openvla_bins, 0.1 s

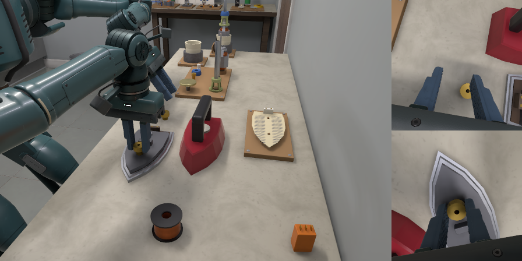R -123 30 637, -1 85 53, -96 -15 23, 24. L -72 -106 817, 55 77 34, -19 51 -84, 38. Base. Camera 401, 0 -86 -51

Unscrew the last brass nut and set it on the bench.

128 128 128 129 118 120 1 128 128 128 128 128 128 89 128 128 128
